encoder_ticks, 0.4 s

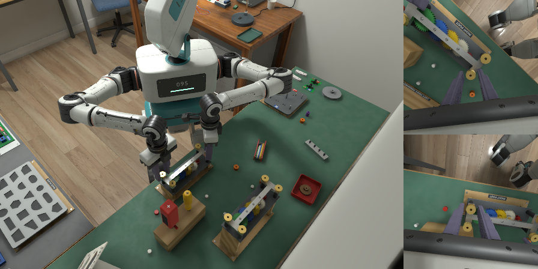R joints 113 33 -98 95 109 -93 26, 465 -145 113, 0 0 -100, -56 83 0, 35. L joints 111 22 -93 100 -70 92 -20, 407 47 112, 0 0 -100, -99 15 0, 35. Torso joints 223. Base. Camera 1070 -160 1029, -63 17 -76, 24 97 2
3332,2429,930,3124,3292,990,2346,35,3315,2293,995,3182,1255,3093,1816,35,223,0,0,2048

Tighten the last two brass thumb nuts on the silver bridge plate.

3286,2430,991,3120,3259,951,1728,35,3368,2292,932,3183,1300,3044,2424,35,222,0,0,2048
